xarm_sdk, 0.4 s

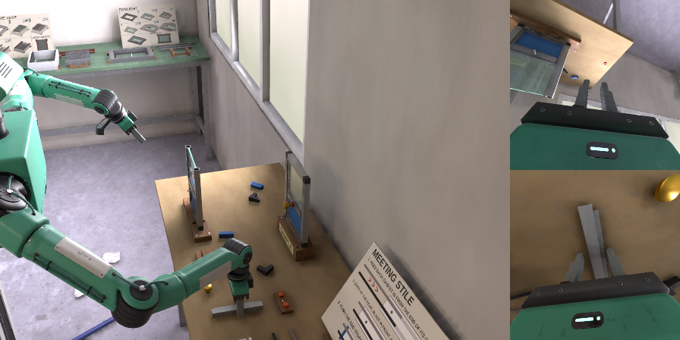R 671 -249 26, 0 0 -100, 6 100 0, 44. L 462 457 299, 53 13 -84, -24 97 0, 21. Base. Camera 390 -1506 1253, 23 84 -50, 96 -27 -1
right.set_servo_cartesian([670.9, -249.2, 26.3, 179.9, 0.0, 176.7])
right.set_gripper_position(340)
left.set_servo_cartesian([462.1, 457.2, 299.2, 179.9, 32.8, -166.1])
left.set_gripper_position(166)
base.move(0.0, 0.0, 0.0)

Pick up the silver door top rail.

right.set_servo_cartesian([671.0, -249.2, 27.1, 179.9, 0.0, 176.7])
right.set_gripper_position(4)
left.set_servo_cartesian([461.9, 457.2, 299.3, 179.9, 32.8, -166.1])
base.move(0.1, -0.1, 0.0)
